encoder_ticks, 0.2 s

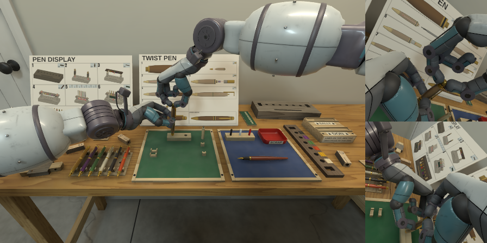R joints 140 32 -97 91 104 -54 -3, 809 33 138, -1 -1 -100, 48 87 -1, 0, tips 24 44 133, 27 70 135, 9 55 83. L joints 112 54 -83 111 52 -25 111, 809 31 83, 8 -90 -42, -99 -13 9, 0, tips 25 -43 133, 27 -71 136, 9 -55 79. Torso joints 275. Base. Head 0 32. Camera 269 0 419, 84 0 -53, 0 -100 0
3644,2411,944,3085,3231,1434,2012,0,24,44,133,27,70,135,9,55,83,3328,2658,1099,3311,2636,1763,3306,0,25,-43,133,27,-71,136,9,-55,79,275,0,0,2048,2050,2416

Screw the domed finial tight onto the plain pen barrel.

3715,2410,860,3151,3085,1470,2347,0,26,54,129,29,60,130,9,55,79,3330,2659,1098,3313,2640,1760,3306,0,29,-62,125,33,-49,119,9,-56,79,274,0,0,2048,2050,2417
